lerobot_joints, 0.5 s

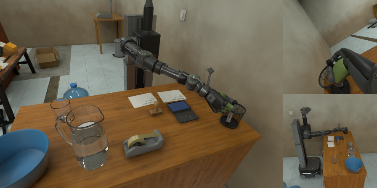R joints 89 -2 78 37 -144 -14 148, 746 162 117, 42 87 -27, 90 -44 -4, 7, tips 18 34 97, 22 63 97, 7 51 61, -13 48 55, -26 46 51. Torso joints 653. Camera 1099 -421 531, -77 29 -57, 33 94 4
{"j1.pos": 89.0, "j2.pos": -2.1, "j3.pos": 78.3, "j4.pos": 37.1, "j5.pos": -144.1, "j6.pos": -13.8, "j7.pos": 147.5, "grip.pos": 8, "thumb_x.pos": 18.0, "thumb_y.pos": 33.8, "thumb_z.pos": 96.9, "index_x.pos": 21.9, "index_y.pos": 63.3, "index_z.pos": 96.7, "middle_x.pos": 6.6, "middle_y.pos": 50.7, "middle_z.pos": 61.0, "ring_x.pos": -12.5, "ring_y.pos": 48.1, "ring_z.pos": 55.5, "little_x.pos": -25.7, "little_y.pos": 45.7, "little_z.pos": 51.2, "t1.pos": 653.0}

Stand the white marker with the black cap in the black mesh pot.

{"j1.pos": 88.6, "j2.pos": -1.5, "j3.pos": 78.9, "j4.pos": 37.7, "j5.pos": -145.5, "j6.pos": -13.9, "j7.pos": 148.2, "grip.pos": 9, "thumb_x.pos": 18.0, "thumb_y.pos": 32.8, "thumb_z.pos": 96.9, "index_x.pos": 21.9, "index_y.pos": 63.4, "index_z.pos": 96.7, "middle_x.pos": 6.7, "middle_y.pos": 50.7, "middle_z.pos": 60.9, "ring_x.pos": -12.6, "ring_y.pos": 48.3, "ring_z.pos": 55.4, "little_x.pos": -25.4, "little_y.pos": 45.8, "little_z.pos": 51.2, "t1.pos": 653.0}
